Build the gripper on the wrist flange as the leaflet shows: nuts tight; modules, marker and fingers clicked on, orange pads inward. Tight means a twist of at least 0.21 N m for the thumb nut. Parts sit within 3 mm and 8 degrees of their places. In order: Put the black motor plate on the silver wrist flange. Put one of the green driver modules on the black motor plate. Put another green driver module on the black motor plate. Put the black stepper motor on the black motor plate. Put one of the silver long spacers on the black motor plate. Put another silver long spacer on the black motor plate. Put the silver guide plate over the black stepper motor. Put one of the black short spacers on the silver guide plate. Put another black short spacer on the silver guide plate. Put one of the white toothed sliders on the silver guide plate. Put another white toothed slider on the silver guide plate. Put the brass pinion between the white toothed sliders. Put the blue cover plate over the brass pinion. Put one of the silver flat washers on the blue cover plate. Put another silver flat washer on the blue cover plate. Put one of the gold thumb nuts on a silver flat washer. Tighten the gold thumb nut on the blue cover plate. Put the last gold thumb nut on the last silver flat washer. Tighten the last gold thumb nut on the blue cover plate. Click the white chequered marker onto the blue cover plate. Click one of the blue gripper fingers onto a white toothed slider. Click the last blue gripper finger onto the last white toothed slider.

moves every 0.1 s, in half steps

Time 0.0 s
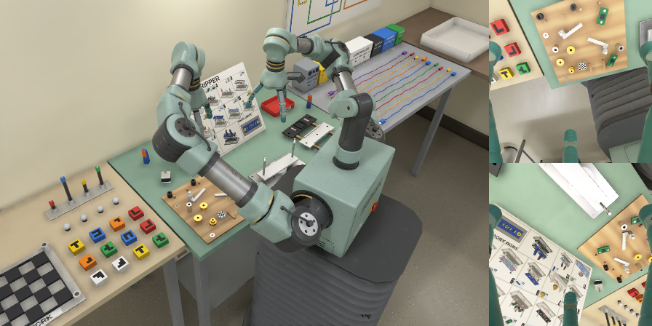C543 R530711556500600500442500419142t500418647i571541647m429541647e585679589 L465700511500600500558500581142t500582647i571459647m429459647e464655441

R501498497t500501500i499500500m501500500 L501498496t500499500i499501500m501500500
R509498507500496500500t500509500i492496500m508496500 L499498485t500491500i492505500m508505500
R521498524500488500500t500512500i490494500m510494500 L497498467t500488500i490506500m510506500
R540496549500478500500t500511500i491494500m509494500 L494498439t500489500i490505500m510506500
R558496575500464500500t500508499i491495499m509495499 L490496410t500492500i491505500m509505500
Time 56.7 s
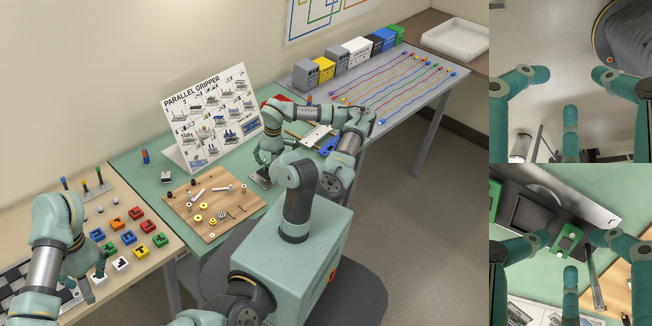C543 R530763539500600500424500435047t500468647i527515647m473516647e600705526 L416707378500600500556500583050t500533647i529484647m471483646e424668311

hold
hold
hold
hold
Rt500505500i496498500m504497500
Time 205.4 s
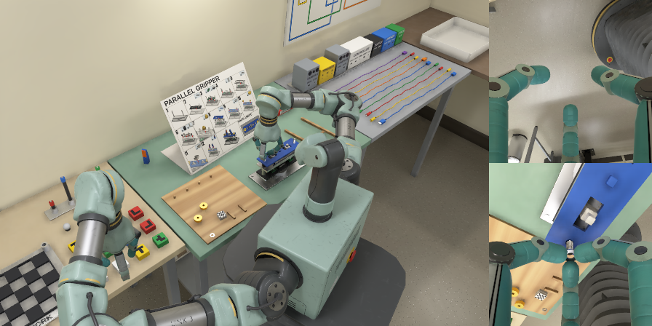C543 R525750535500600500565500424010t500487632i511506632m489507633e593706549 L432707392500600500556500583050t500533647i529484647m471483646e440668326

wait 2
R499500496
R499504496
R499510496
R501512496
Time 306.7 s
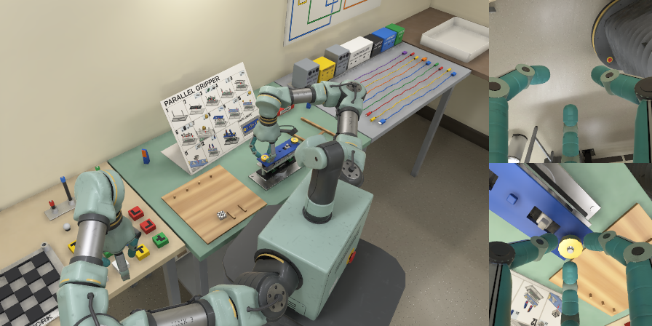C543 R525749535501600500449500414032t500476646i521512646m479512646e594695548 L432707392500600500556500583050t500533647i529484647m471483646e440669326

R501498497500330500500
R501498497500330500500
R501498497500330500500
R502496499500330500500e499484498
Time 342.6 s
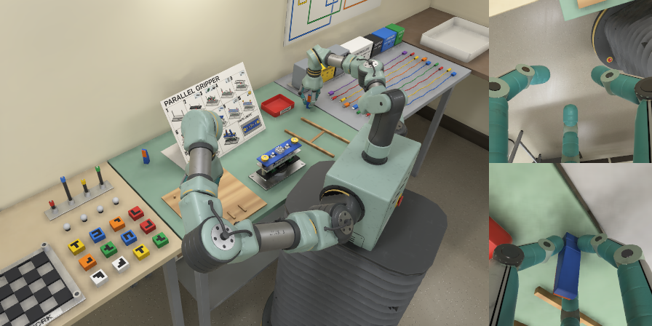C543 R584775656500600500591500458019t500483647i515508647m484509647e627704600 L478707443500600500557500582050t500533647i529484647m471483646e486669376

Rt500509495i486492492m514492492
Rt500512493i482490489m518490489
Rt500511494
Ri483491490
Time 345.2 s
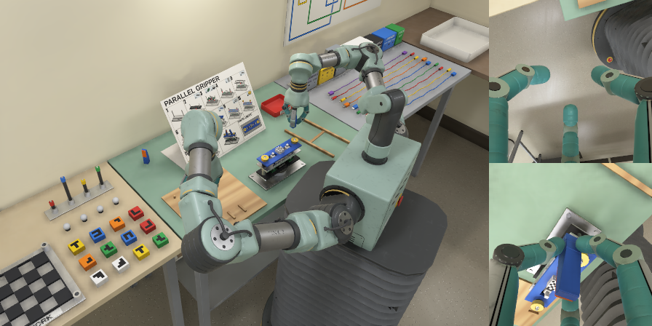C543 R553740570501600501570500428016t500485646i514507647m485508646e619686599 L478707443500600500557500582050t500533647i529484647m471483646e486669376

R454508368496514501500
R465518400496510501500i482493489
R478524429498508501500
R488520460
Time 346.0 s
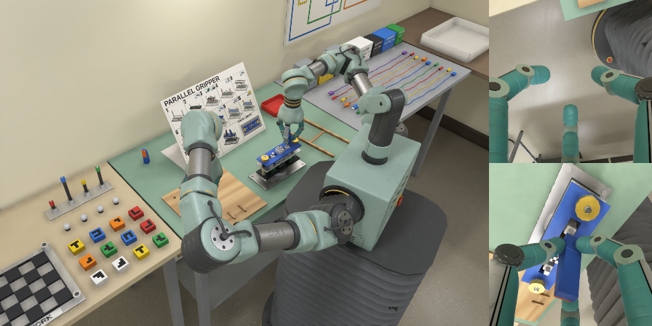C543 R547744553500600500565500424016t500485646i514507646m485508646e601688597 L478707443500600500557500582050t500533647i529484647m471483646e486669376

R502498499
hold
hold
R504498501
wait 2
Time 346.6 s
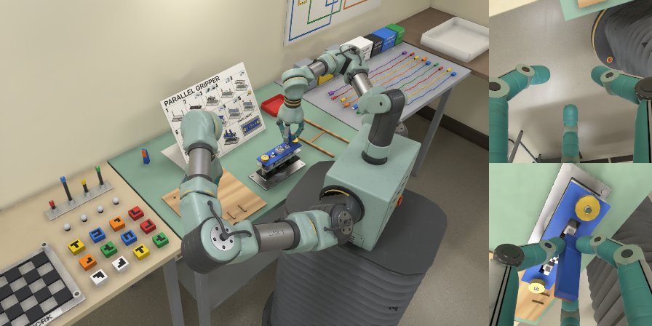C543 R547744553500600499565499424016t500485646i514507646m485508646e602688597 L478707443500600500557500582050t500533647i529484647m471483646e486669376

R503498501
hold
Ri482494490m519493490
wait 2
R503500501500498500500
R503504503500496500500
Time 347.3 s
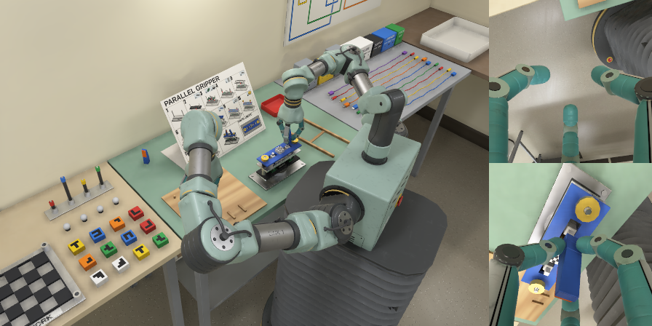C543 R547744554500600499565499424016t500485645i514508646m485508646e602688598 L478707443500600500557500582050t500533647i529484647m471483646e486669376

R503508503499494498500
R505512502
R504512501
R502514499
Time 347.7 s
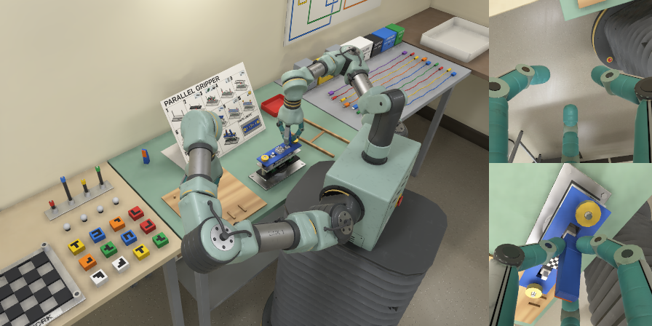C543 R547746554501600499567499426016t500485645i514508646m485508646e602689598 L478707443500600500557500582050t500533647i529484647m471483646e486669376

R502514499
R502514499
R502514499
R502514499
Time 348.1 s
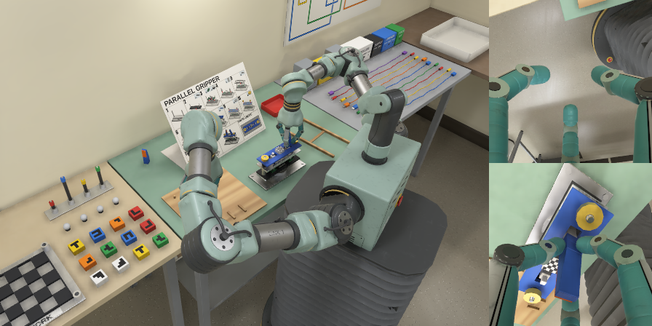C543 R547749554501600499567499426016t500485645i514508646m485508646e602690598 L478707443500600500557500582050t500533647i529484647m471483646e486669376

R502514499
hold
hold
R502506499
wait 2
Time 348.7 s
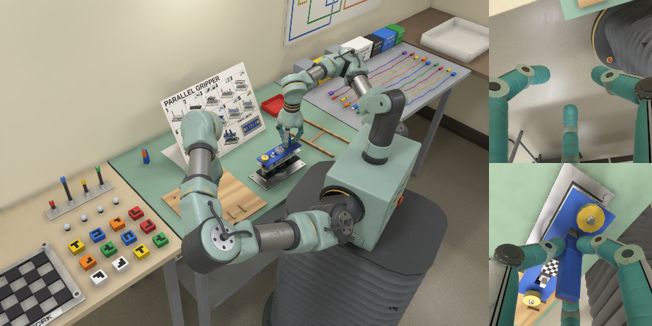C543 R547749554501600499567499426015t500486645i514508646m486508646e602691598 L478707443500600500557500582050t500533647i529484647m471483646e486669376

R502498499
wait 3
R502498499
hold
hold
Rt500508496i482494491m519494490
Rt500506497i486495494m514495493
Rt500502499i495498498m505498498
Rt500499500i501500500m499500500
Rt500498500i502501500m498501500
Rt500497500i502502500m498502500
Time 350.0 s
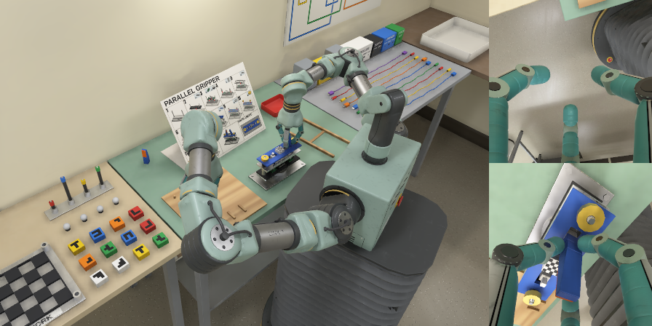C543 R547749554501600499567499426018t500484646i515509647m484509647e602691598 L478707443500600500557500582050t500533647i529484647m471483646e486669376

Rt500496500i503502500m497502500
Rt500495501i504503500m496503500
Rt500495501m497502500
hold
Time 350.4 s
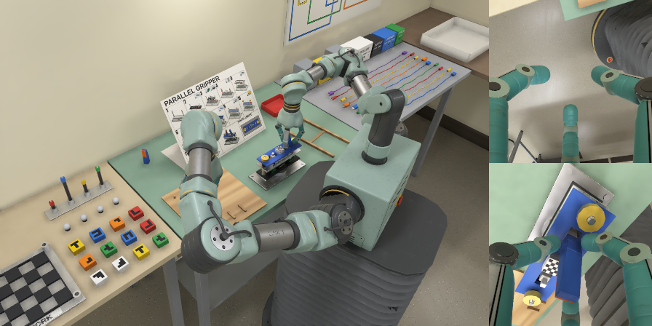C543 R547749554501600499567499426028t500479646i519511647m480512646e602691598 L478707443500600500557500582050t500533647i529484647m471483646e486669376

hold
R502496499t500499500
R504484499t500499500
R504466499
R504436499
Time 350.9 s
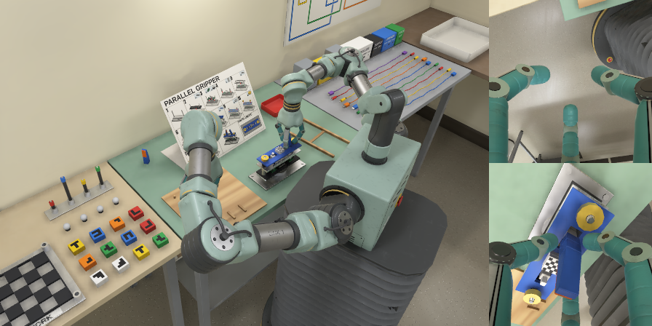C543 R547748554501600499567499426031t500476646i520512647m480512647e602690598 L478707443500600500557500582050t500533647i529484647m471483646e486669376

R503406501
R506376504
R514356510
R538358531501500502500
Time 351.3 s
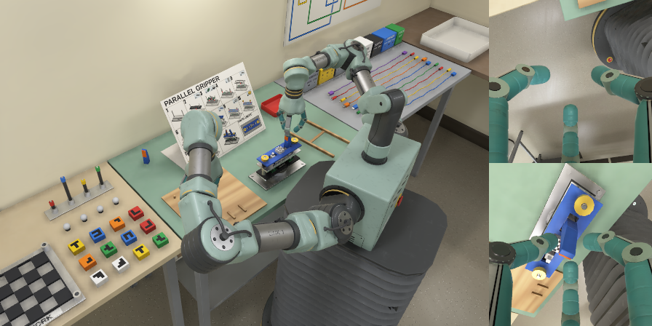C543 R548733555501600499567499426031t500476646i520512647m480512647e604681596 L478707443500600500557500582050t500533647i529484647m471483646e486669376

R563374552
R585412574
R595448586
R592480582502500499500
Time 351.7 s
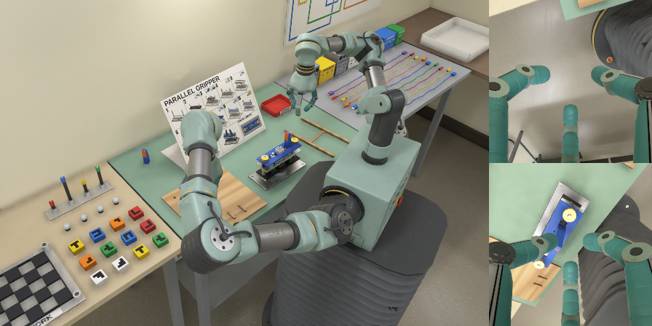C543 R557717564500600499567500426031t500476646i520512647m480512647e618675595 L478707443500600500557500582050t500533647i529484647m471483646e486669376

R582500571
R560514551502500499500
R541522532
R523520517
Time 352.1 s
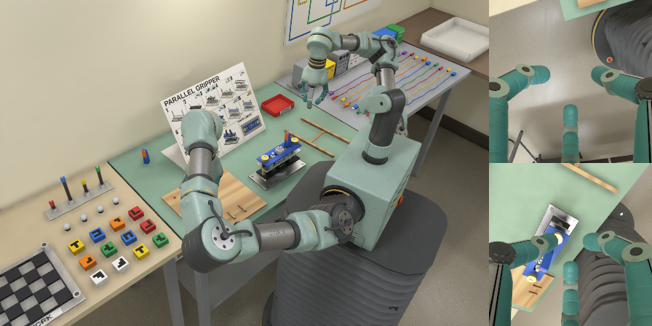C543 R568718574500600500567500426031t500476646i520512647m480512647e632678596 L478707443500600500557500582050t500533647i529484647m471483646e486669376

hold
hold
hold
hold
hold
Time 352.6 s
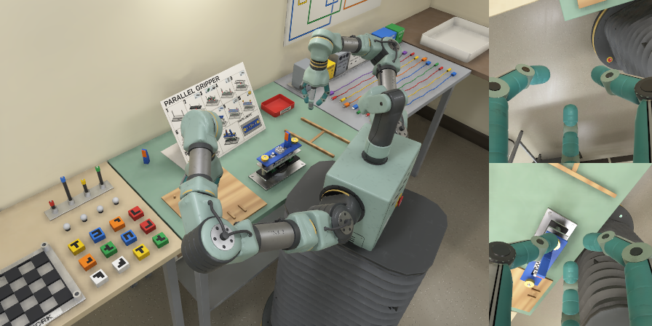C543 R569720575500600500567500426031t500476646i520512647m480512647e633680596 L478707443500600500557500582050t500533647i529484647m471483646e486669376

hold
hold
R499498498
hold
hold
R501496497
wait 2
B500500498
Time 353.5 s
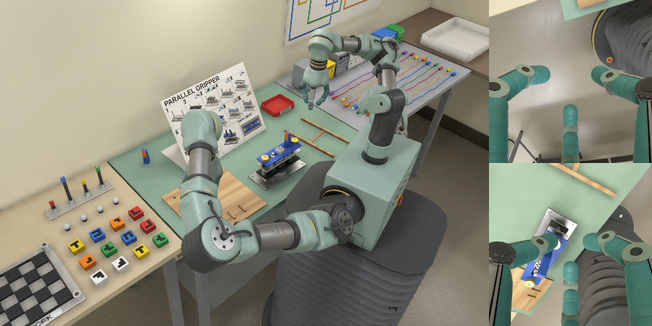C543 R569720575500600500567500426031t500476646i520512647m480512647e633680596 L478707443500600500557500582050t500533647i529484647m471483646e486669376

B500502492
B499504482
B499506471
B498507462
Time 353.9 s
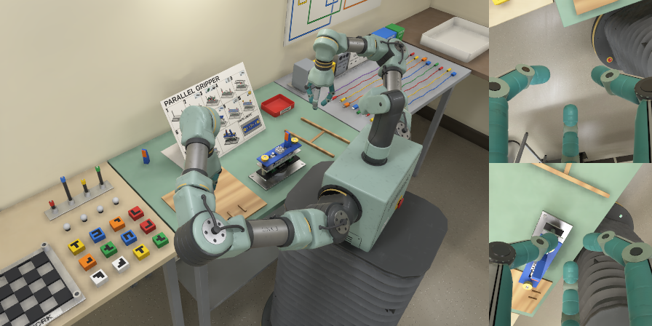C543 R575719575500600500563500422031t500476646i520512647m480512647e638680593 L476707448500600500561500579050t500533647i529484647m471483646e482669380

B498509453
B498511444
B498512436
B497513429
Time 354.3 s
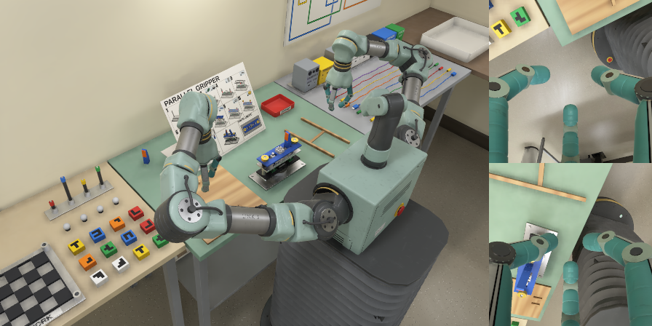C543 R591719573500600500549500413031t500476646i520512647m480512647e656680581 L474707463500600500573500568050t500533647i529484647m471483646e470669394

B497515424
B497516419
B497517415
B497517412
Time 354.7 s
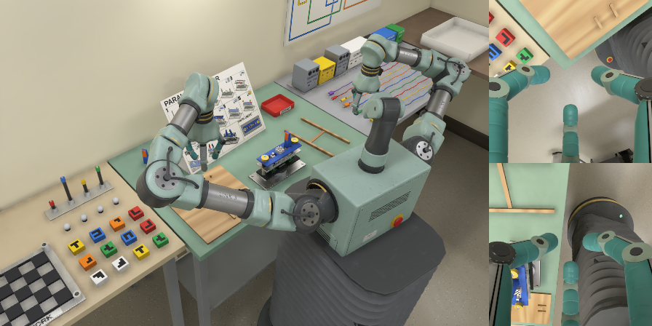C543 R614720565500600500529500404031t500476646i520512647m480512647e679680560 L476707485500600500587500550050t500533647i529484647m471483646e456669417

B497517411
B498517411
B497517412
B497517414
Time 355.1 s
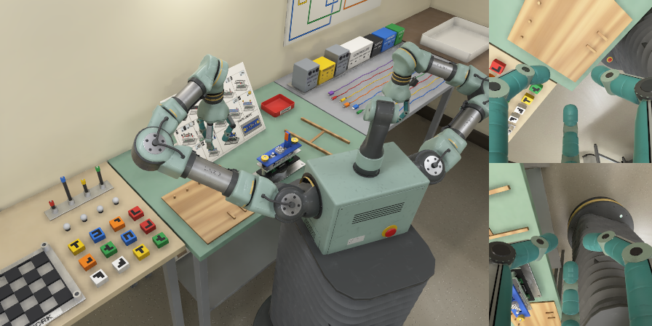C543 R636720551500600500504500400031t500476646i520512647m480512647e698680530 L482707507500600500596500527050t500533647i529484647m471483646e447669447

B497516418
B498515423
B498514429
B498512435
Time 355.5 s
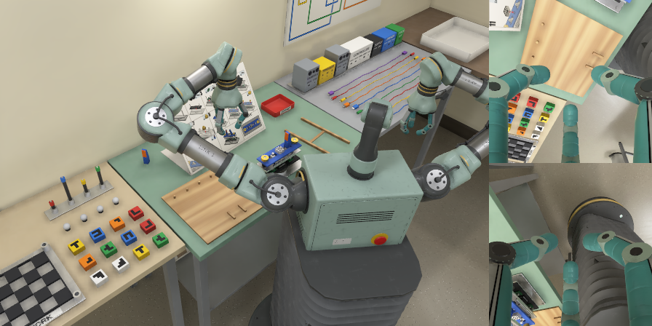C543 R652719535500600500483500401031t500476646i520512647m480512647e708680501 L492707525500600500600500507050t500533647i529484647m471483646e445669474

B498511443
B498509451
B498508461
B498506470
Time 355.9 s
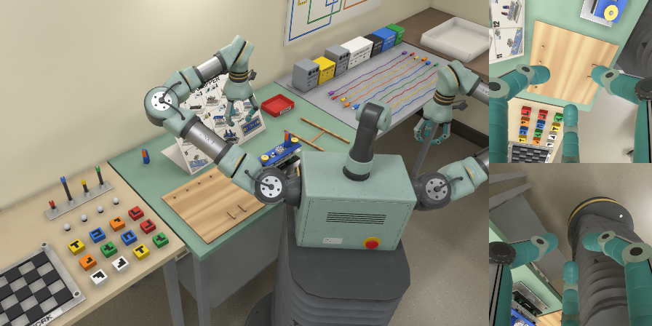C543 R660720524500600500471500404031t500476646i520512647m480512647e711680481 L500707534500600500600500494050t500533647i529484647m471483646e447669492

B499504480
hold
hold
hold
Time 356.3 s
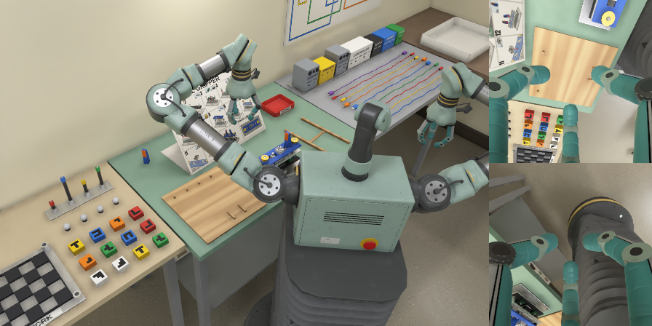C543 R661720522500600500468500405031t500476646i520512647m480512647e711680476 L502707536500600500600500491050t500533647i529484647m471483646e448669496

hold
hold
L478498497t500497500i498501500m501501501
L455498499t500494500i496502500m504502501
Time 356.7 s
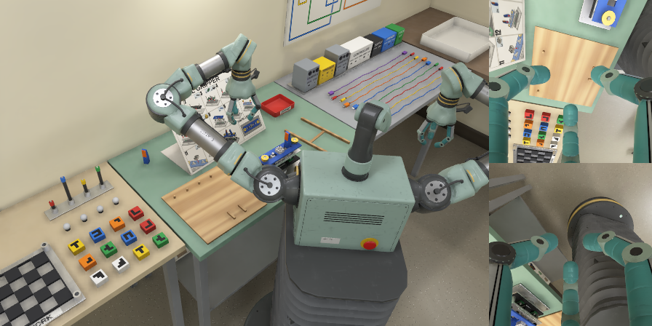C543 R661720522500600500468500405031t500476646i520512647m480512647e711680476 L502707536500600500600500491050t500533647i528484647m471483646e448669496

L422498500500502500500m504502500
L392498501t500494500i496502500m505503500
L362498505500504500500t500499500i499501500m502501500
L341498511500504500500t500493498i492505497m509505497
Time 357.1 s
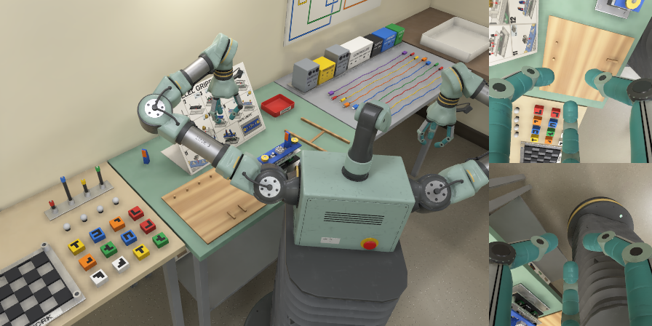C543 R661720522500600500468500405031t500476646i520512647m480512647e711680476 L485707537500600500600500490039t500526647i524486647m476486647e442672488

L328498522500504500500t500499500i497502500m502501500
L323498534500504500500t500494498i494503498m506504498e478522461
L321498545501504502500t500502501i501499501m498499501e488516485
L322500555501506502500
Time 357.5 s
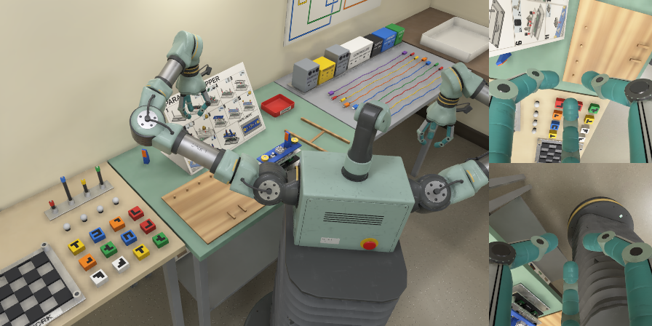C543 R661719522500600500468500405031t500476646i520512647m480512647e711680476 L459707542501600500599499488030t500523646i520489645m480489646e438677481

L325500563
L326502567499506504500
L329514570
L335534568501504504500
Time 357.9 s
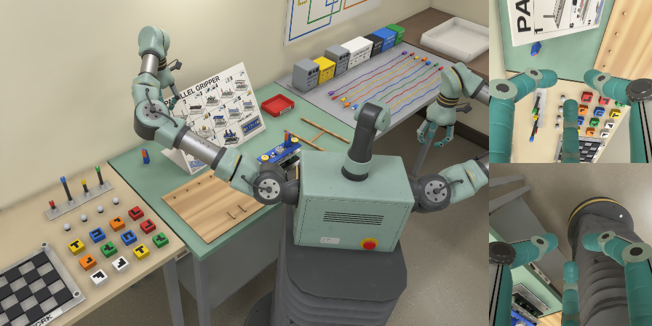C543 R661719522500600500468500405031t500476646i520512647m480512647e711680476 L433708551501600499599498486034t500525647i521488646m478488646e440674485

L352570562501504504500
L374604552503506503500
L403636538
L431656526503506503500
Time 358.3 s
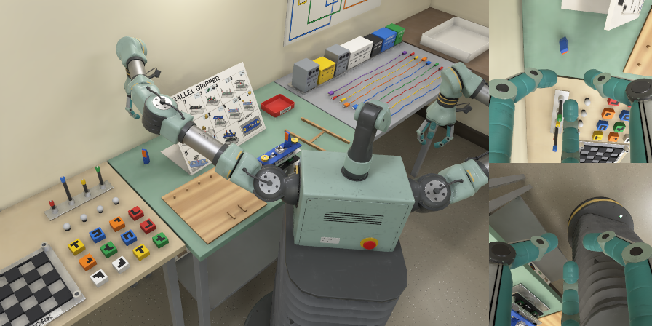C543 R661720522500600500468500405031t500476646i520512647m480512647e711680476 L415723559501600499599499483034t500525647i521488646m478488646e444678496

L456662513
L478658503503504501500
L493640498
L502620495
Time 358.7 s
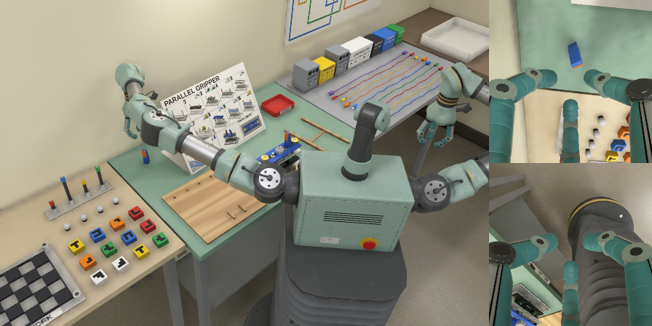C543 R661719522500600500468500405031t500476646i520512647m480512647e711680476 L410747560500600500598499481034t500525647i521488646m478487646e441690497

L506594494503502501500
L506570494
L504544494
hold
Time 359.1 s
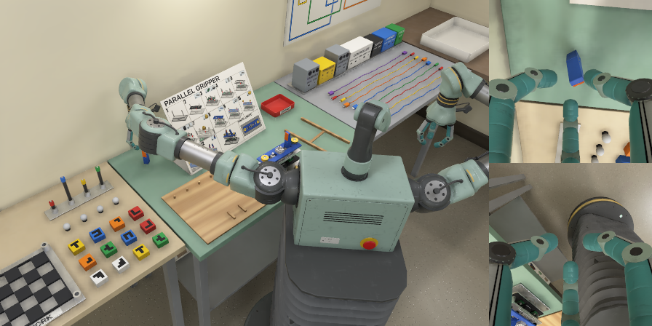C543 R661719522500600500468500405031t500476646i520512647m480512647e711680476 L411758560500600500598500480034t500525647i521488646m478487646e439696494

hold
L503500497500500500500
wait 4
L503494497
L506494498
